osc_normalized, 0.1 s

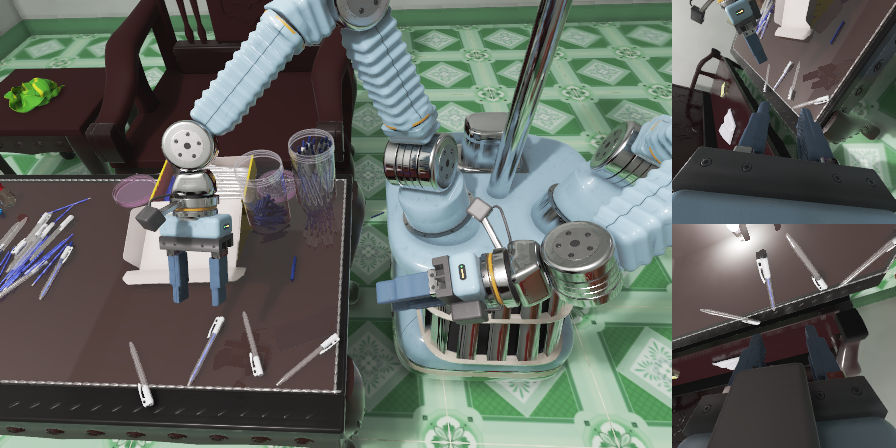R 383 -565 121, 60 -1 -80, 11 99 7, 52. L 419 -275 180, -11 -87 -47, -30 48 -82, 36. Camera 744 -315 672, -68 -6 -73, -5 100 -4

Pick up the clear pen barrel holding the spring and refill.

[0.026, -0.023, -0.089, -0.026, 0.070, -0.041, -0.11, 0.002, -0.091, -0.048, 0.004, -0.100, -0.005, 0.24]
